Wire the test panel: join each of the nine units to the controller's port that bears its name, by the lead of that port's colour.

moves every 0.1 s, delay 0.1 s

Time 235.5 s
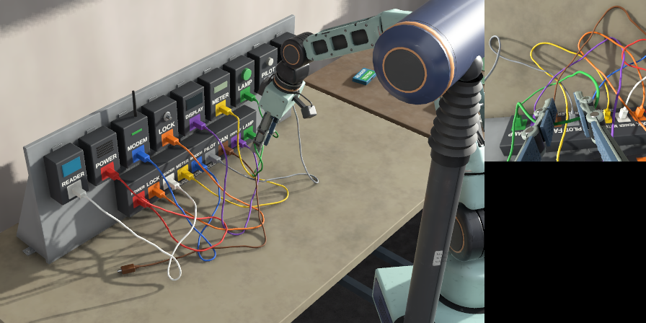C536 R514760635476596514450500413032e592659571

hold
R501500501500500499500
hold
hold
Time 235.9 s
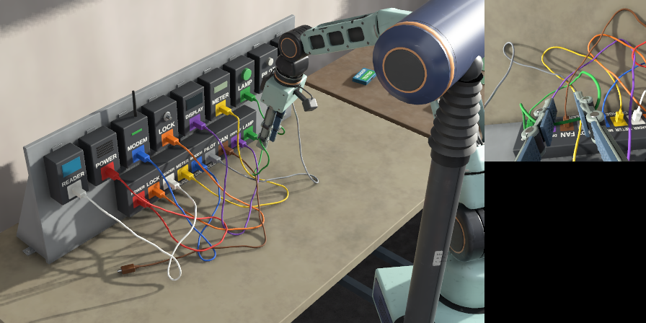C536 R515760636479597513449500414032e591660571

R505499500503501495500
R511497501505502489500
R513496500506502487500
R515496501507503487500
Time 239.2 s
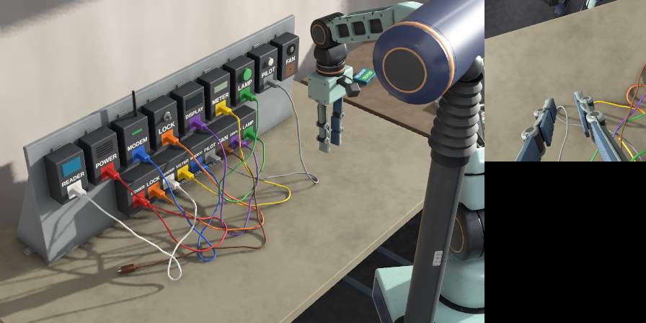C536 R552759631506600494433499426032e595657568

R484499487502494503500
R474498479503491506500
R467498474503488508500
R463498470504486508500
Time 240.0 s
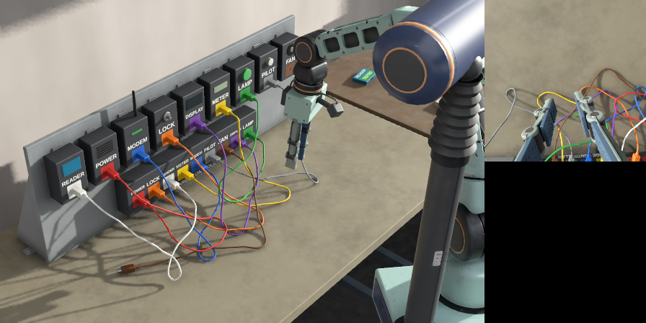C536 R527758610487599502461497408032e595650555

R460498468504485509500
R460500468504486509500
R460501468503486510500
R461503468502486510500
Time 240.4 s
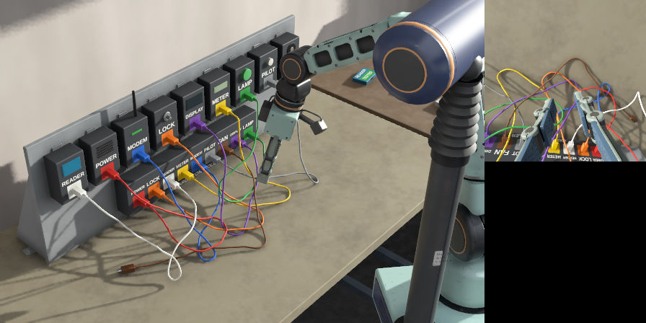C536 R507758594471596503485499401032e594649552

R461505468502485509500
R460506468501486509500
R461507469499487510500
R461509468498486510500
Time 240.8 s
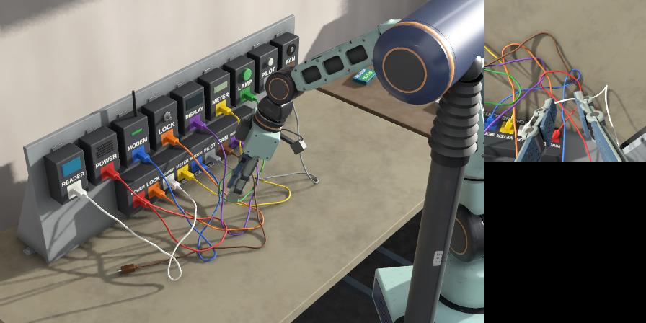C536 R490760579458591497507500400032e591652555

R462511469498486510500
R463511470499487509500
R467510473499488508500
R475507479499491507500
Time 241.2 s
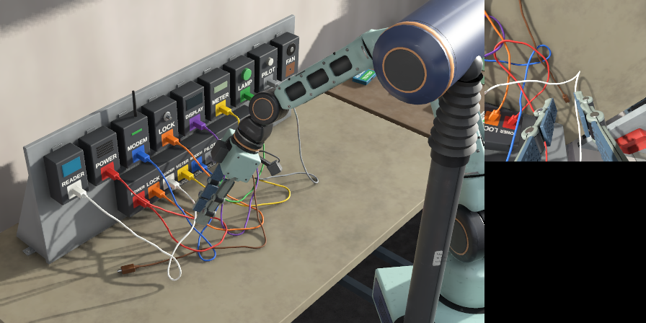C536 R476764567449585487524500403032e584658565

R483505488499494505500
R492502494
R498501498
hold
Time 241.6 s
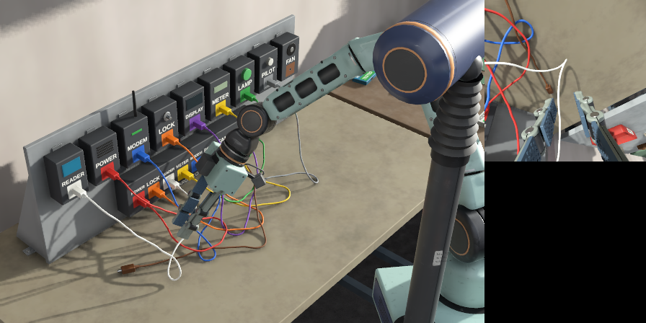C536 R470766562446582482532500405032e582661568

hold
R496505495500499500475
R492511489500498500500
R488515486500498500500
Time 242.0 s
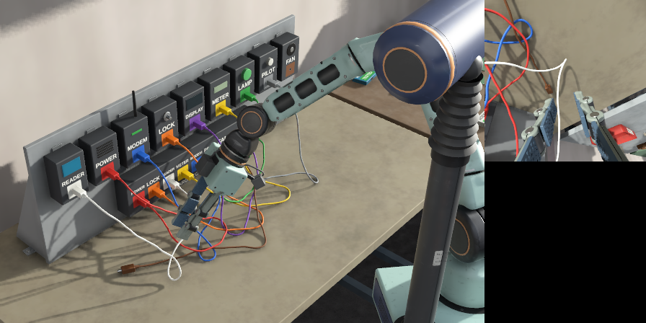C536 R469768560446582482533500405029e579662568

R485516487500498501500
R479521488
R473527489
R469531489
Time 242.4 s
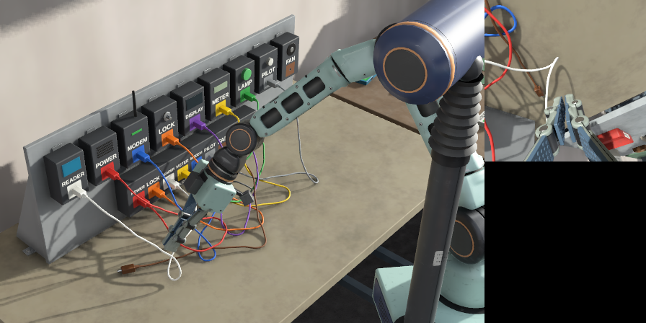C536 R459778554446582480535500406004e568669569

R469532489
R473531491
R481525495
R488516505
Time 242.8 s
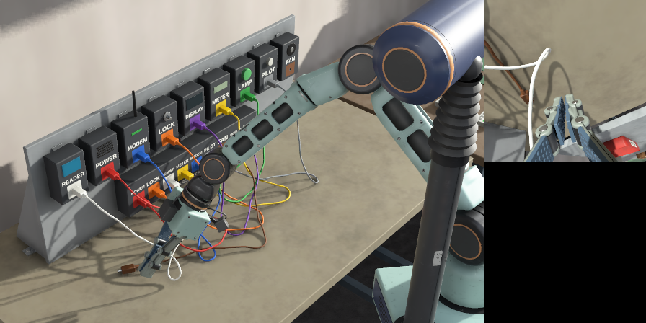C536 R448792550446582480535500406004e555679568

R491508514
R492503520
R492501522
R493500523
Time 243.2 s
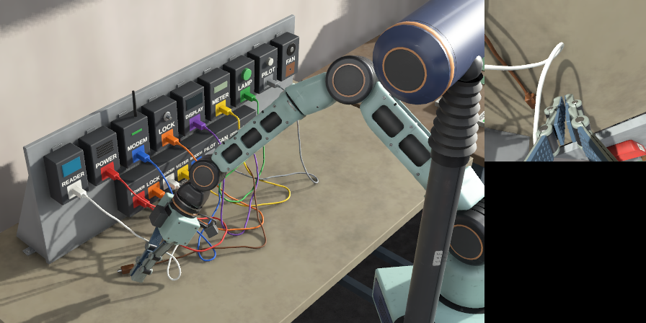C536 R445794556446582480535500406004e553684572

R493500524
R493500521
R495501516500500500528
R497500509
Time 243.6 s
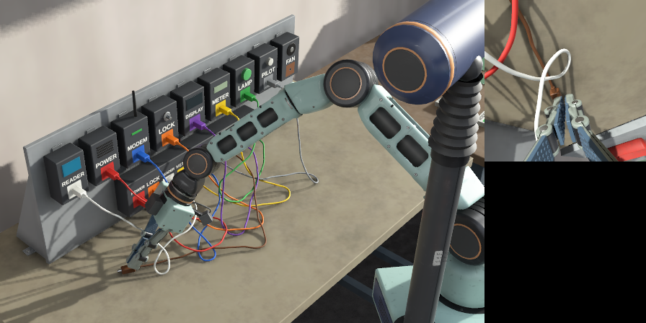C536 R441794566446582480535500406004e553689576

hold
hold
hold
hold
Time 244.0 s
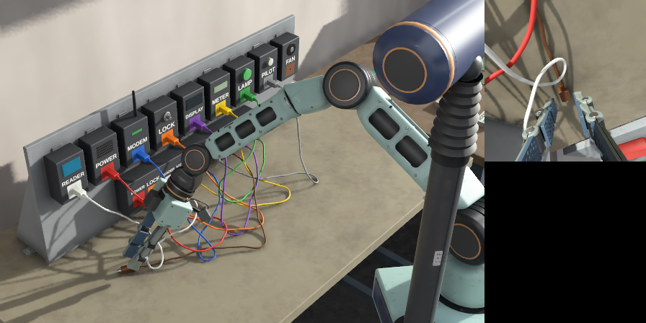C536 R441794567446582480535500406032e553689576

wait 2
R498505499
R496510499
R495512499
R496509500
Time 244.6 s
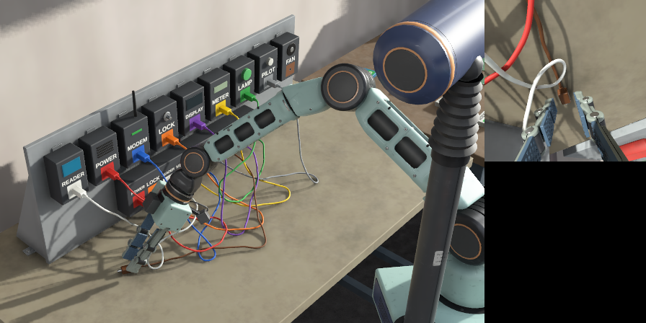C536 R439797567446582480535500406032e551692576

R499505500
R500502500
R500501500
hold
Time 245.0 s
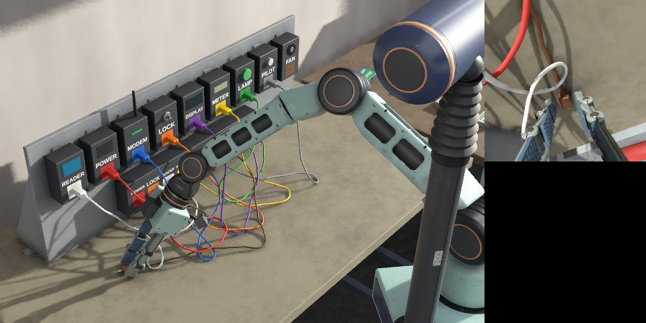C536 R439798567446582480535500406032e551693576

R500501500500499500468
hold
hold
hold
hold
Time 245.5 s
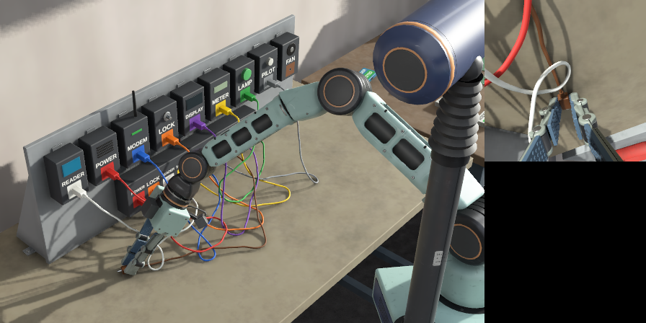C536 R439799567446582480536500407015e551693577

hold
hold
hold
R503495492
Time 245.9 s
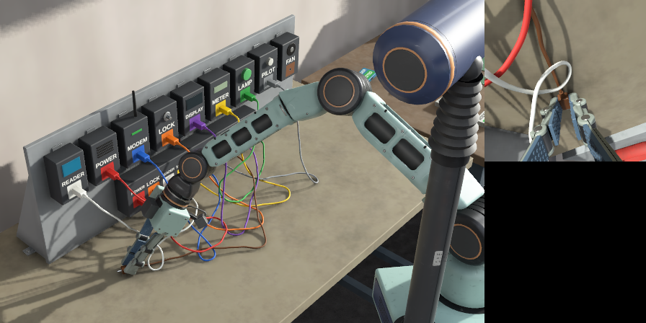C536 R439799567446582480536500407015e551693577

R507490483
R513490474
R518494469500500499500
R521495467
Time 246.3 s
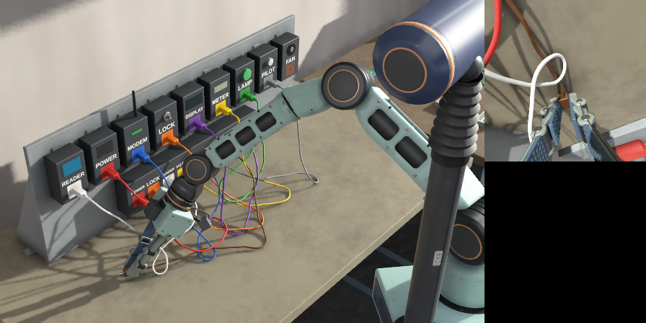C536 R443795558446582480535501406015e553685572

R524494467
R531493471500504499500
R538492474500509497500
R544489480500511496500
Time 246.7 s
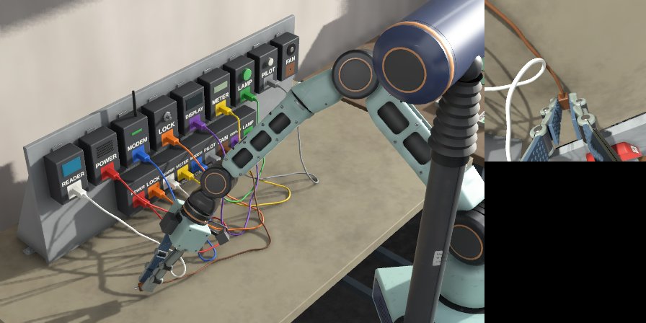C536 R456793545446582483531500405015e558671562

R546485489500512496500
R546480502500514495500
R542477515500516495500
R537474525500516495500
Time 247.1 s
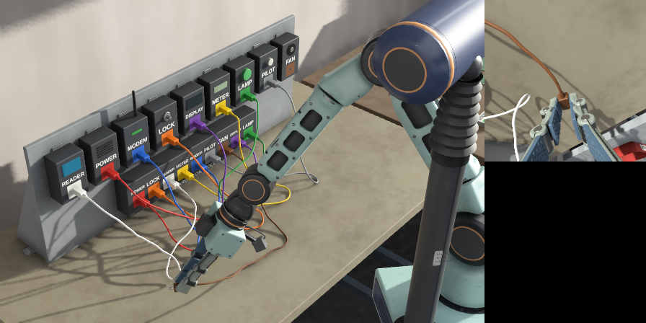C536 R476785543448585494511500401015e570656547

R533473533499516495500
R530474536499516496500
R529475539500515496500
R528478542501512497500
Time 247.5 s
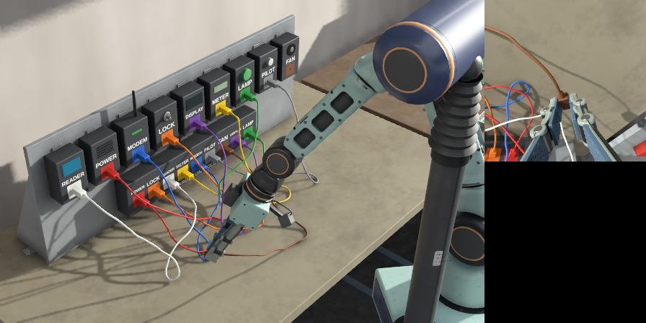C536 R490774558453588505487499401015e584648539

R527482544501510499500
R525486546501508500500
R523487547501506501500
R522489548501505501500
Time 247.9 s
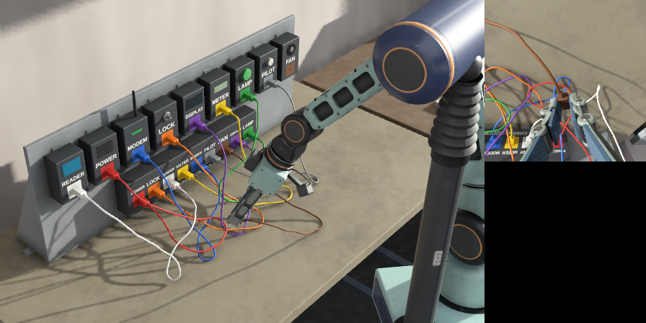C536 R501766577455589513473500404015e593646539

R522490549501505501500
R522490548501505501500
R523490549501506501500
R522490548501506501500
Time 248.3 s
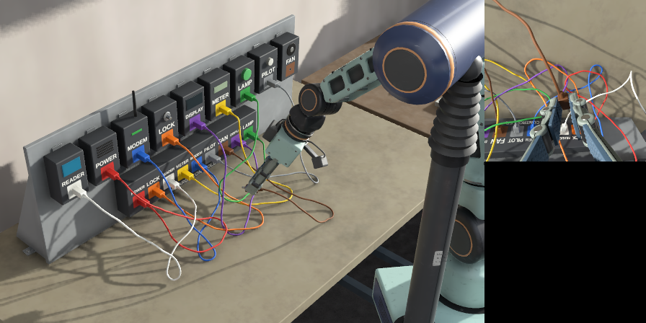C536 R510761598455588516466500406015e597646543

R522490548501506501500
R522491547501505501500
R522490547501505501500
R523490548501506501500
